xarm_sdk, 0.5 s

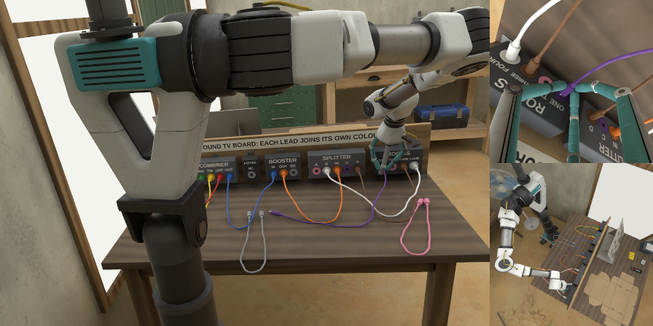R 670 -433 67, 36 10 -93, -35 94 -4, 13, tips 0 -16 199, 9 9 199, -4 9 197. Base. Camera -497 -338 616, 87 29 -40, 27 -96 -11
arm.set_servo_cartesian([669.8, -432.7, 66.9, -177.7, 21.8, -158.6])
arm.set_gripper_position(61)
arm.move_thumb(0.0, -15.9, 199.1)
arm.move_index(8.8, 9.0, 199.0)
arm.move_middle(-4.0, 8.6, 196.8)
base.move(0.0, 0.0, 0.0)

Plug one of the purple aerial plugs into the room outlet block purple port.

arm.set_servo_cartesian([658.0, -436.3, 63.7, -176.0, 10.1, -145.1])
arm.set_gripper_position(135)
arm.move_thumb(0.0, -20.5, 199.1)
arm.move_index(18.1, 10.1, 199.8)
arm.move_middle(-17.0, 10.3, 199.6)
base.move(0.0, -0.1, 0.0)
